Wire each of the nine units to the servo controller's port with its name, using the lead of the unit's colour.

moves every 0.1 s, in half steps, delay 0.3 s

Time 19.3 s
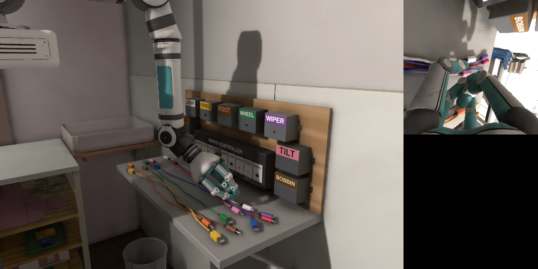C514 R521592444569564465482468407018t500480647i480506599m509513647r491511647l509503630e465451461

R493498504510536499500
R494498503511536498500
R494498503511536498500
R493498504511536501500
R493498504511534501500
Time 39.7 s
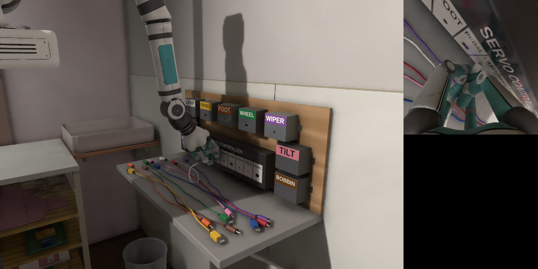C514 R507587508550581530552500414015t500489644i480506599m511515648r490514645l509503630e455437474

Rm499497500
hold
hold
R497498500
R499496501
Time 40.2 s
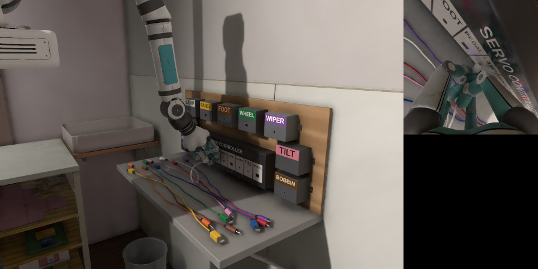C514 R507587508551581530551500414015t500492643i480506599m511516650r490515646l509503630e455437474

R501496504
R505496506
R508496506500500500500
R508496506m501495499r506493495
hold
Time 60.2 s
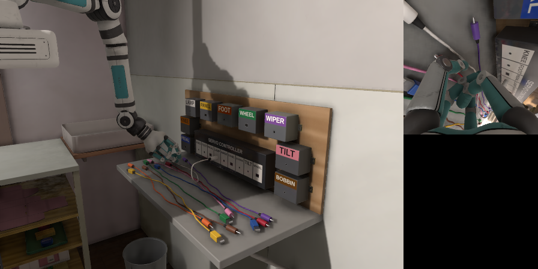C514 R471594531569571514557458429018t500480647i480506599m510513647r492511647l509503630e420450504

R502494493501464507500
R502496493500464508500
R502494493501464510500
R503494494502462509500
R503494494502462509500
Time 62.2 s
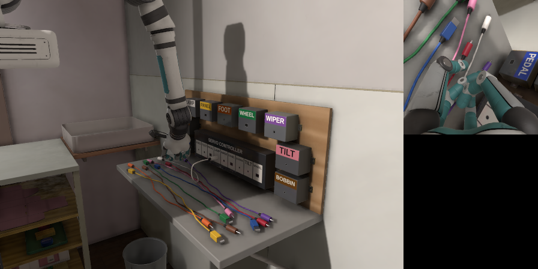C514 R472592528485578561589485542018t500480647i480506599m510513647r492511647l509503630e457445473

R502500496502464509500
R502500493501466507500
R502498496498478504500
hold
R497498497
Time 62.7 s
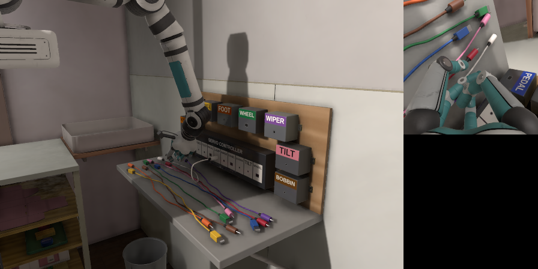C514 R472592527460575552571490570018t500480647i480506599m510513647r492511647l509503630e460452470

hold
hold
hold
R501488501501506499500
R503478506500512497500
R501480504500522494500
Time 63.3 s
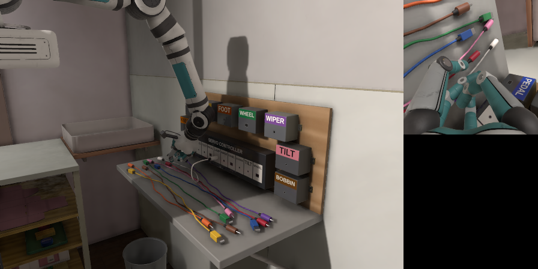C514 R472592527455575549567491574018t500480647i480506599m510513647r492511647l509503630e460455470

R500488503500532494500
R500492500499536493500
R500494500500536492500
R500494500500536492500
R501494501499536493500
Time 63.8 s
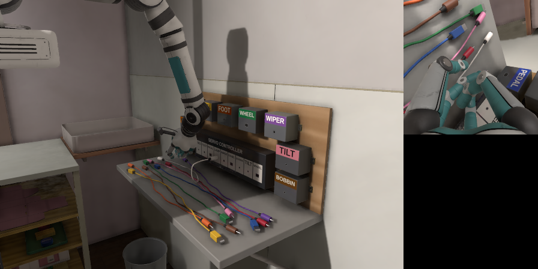C514 R473589529469576556579489560018t500480647i480506599m510513647r492511647l509503630e459446471

R500494503498536491500
R501496501499536490500
R501496501500536492500
R503496503500536492500
R501496504499536493500
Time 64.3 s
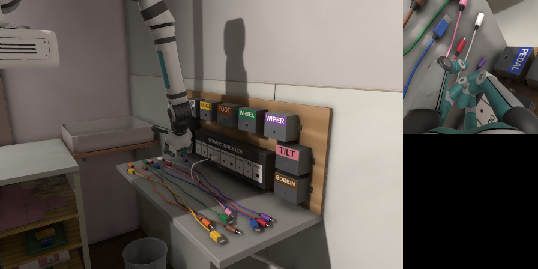C514 R474588530495579561593482531018t500480647i480506599m510513647r492511647l509503630e455440475

R503498503499536493500
R503498503500536492500
R503498503499538490500
R503498503498538491500
R503498503499536493500
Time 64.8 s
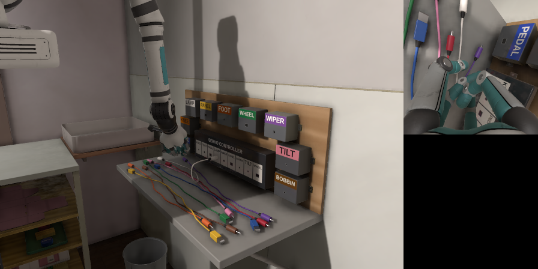C514 R476587531520579558597476499018t500480647i480506599m510513647r492511647l509503630e448438482

R504498504500536492500
R504498504499538490500
R504500504499538490500
R503500506500536492500
R504498504499536493500
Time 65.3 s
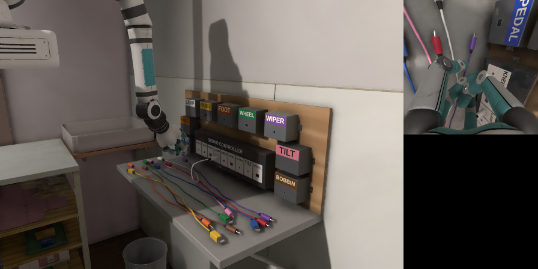C514 R478587532544577546589468467018t500480647i480506599m510513647r492511647l509503630e439439492

R504498504498536491500
R503500503498536491500
R503500503500538492500
R505500506500538492500
R504502504498536491500
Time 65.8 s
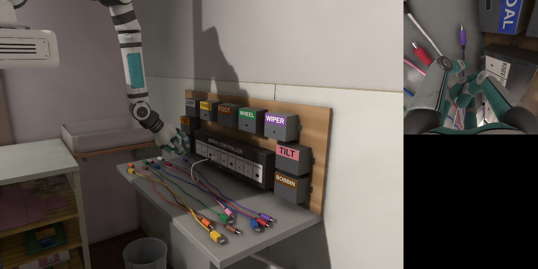C514 R479588534562573527571461441018t500480647i480506599m510513647r492511647l509503630e429442499

R504500504499536493500
R507500505499534493500
R510502508500520494500
R513504505
R510500502
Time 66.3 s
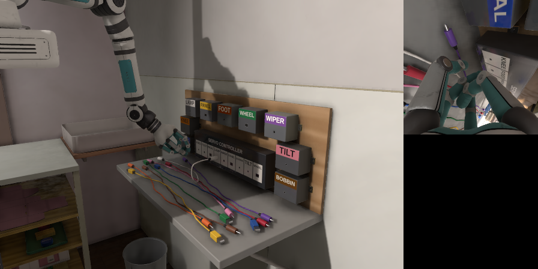C514 R481588535572569506547457423018t500480647i480506599m510513647r492511647l509503630e422448503

hold
hold
R507506510498500504500
R515514522497502508500
R519524523497502511500
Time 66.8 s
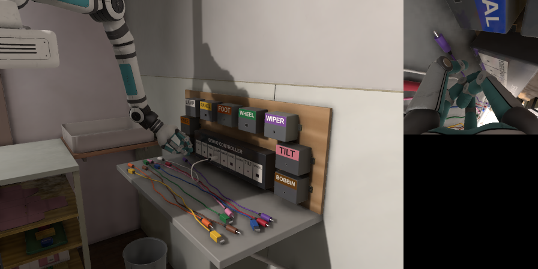C514 R483589537574567499539456419018t500480647i480506599m510513647r492511647l509503630e422452503

R515530519498500513500
R508528509
R501520501500500503500
R489510491
R477504483
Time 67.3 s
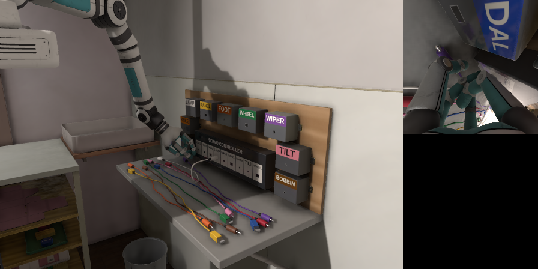C514 R487595542568573497542457420018t500480647i480506599m510513647r492511647l509503630e424459502

R468502477t500499500
R464502473t500496501
R463502471t500494502
R463504469t500490504
R466502472t500488505
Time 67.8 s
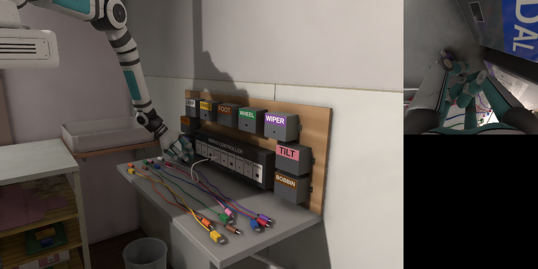C514 R482597540568573497542458420015t500484644i480506599m510513647r492511647l509503630e422457503

R470500479t500491503
R477498483t500501499
R484498485t500511494
R491498490t500513493
Rt500504499
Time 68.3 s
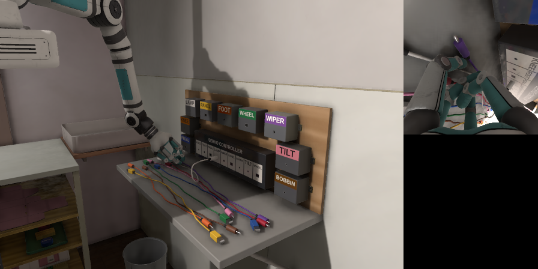C514 R473598534568573497542457420021t500475647i480506599m510513647r492511647l509503630e418455505

Rt500496504
hold
hold
R500486497501494501500
R500474494501488501500
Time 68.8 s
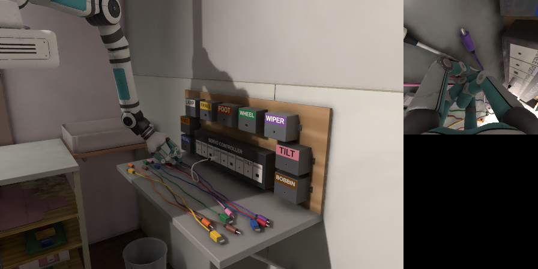C514 R472598532568573497542457420016t500482645i480506599m510513647r492511647l509503630e418455505

R502478493501478504500
R502488493503468506500
R502494493504464507500
R502494493502462509500
R503494494502462509500
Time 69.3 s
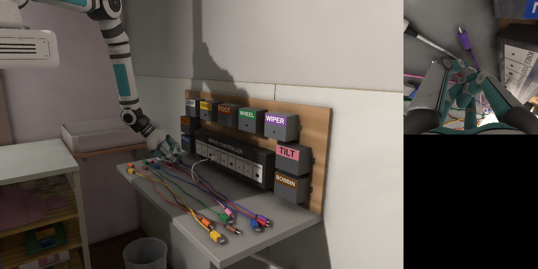C514 R472595532567575503550459424018t500480647i480506599m510513647r492511647l509503630e419450504

R502494493505462509500
R502494493505462509500
R502494493502462509500
R502496493502462509500
R503494494504462507500
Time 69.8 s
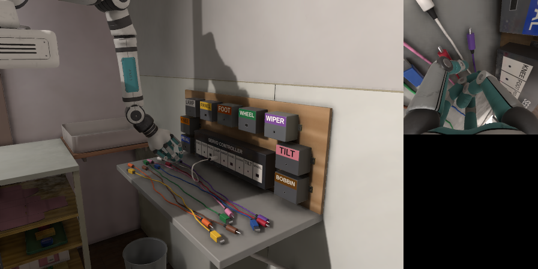C514 R472593532554579529578466447018t500480647i480506599m510513647r492511647l509503630e431443498

R503494494505462509500
R503494494505462509500
R505496493504460507500
R506496495504460507500
R504496496504462510500
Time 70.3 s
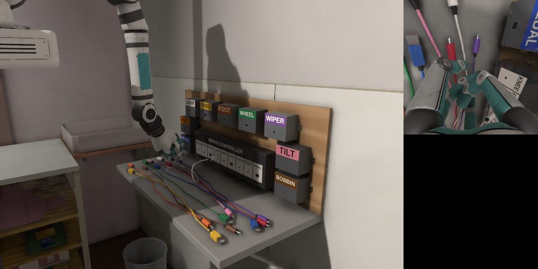C514 R472592531534581547594474477018t500480647i480506599m510513647r492511647l509503630e443441489

R503496494504462510500
R505496493504462507500
R505496493504462507500
R503496494504462507500
R503498494502460509500
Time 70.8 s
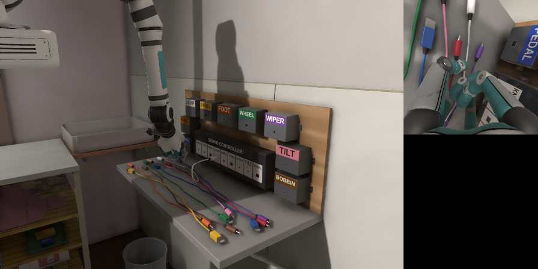C514 R473592531509581558598481511018t500480647i480506599m510513647r492511647l509503630e452442479

R503498494502460509500
R506498495502462509500
R504498496504462507500
R503500494504462507500
R503500494504462507500
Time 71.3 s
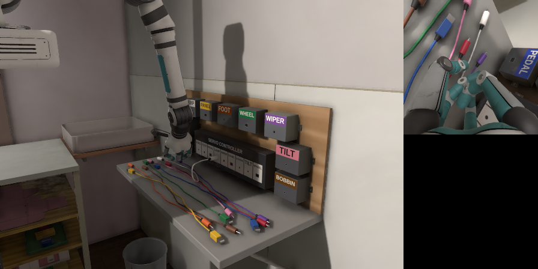C514 R474592530483579559589487544018t500480647i480506599m510513647r492511647l509503630e458446473

R503500494502464509500
R502498496503478506500
R500498497501492501500
hold
hold
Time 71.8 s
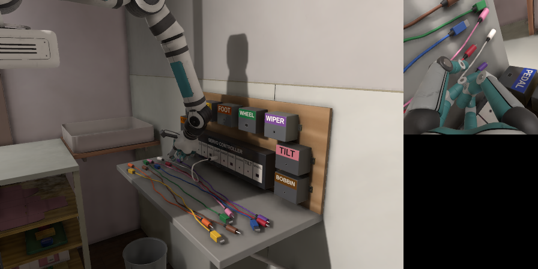C514 R474592529460575552572491569018t500480647i480506599m510513647r492511647l509503630e460454470

R504494499500504500500
R510490502500512500500
R513492505500522500500
R511496506500530500500
R511500506500534500500
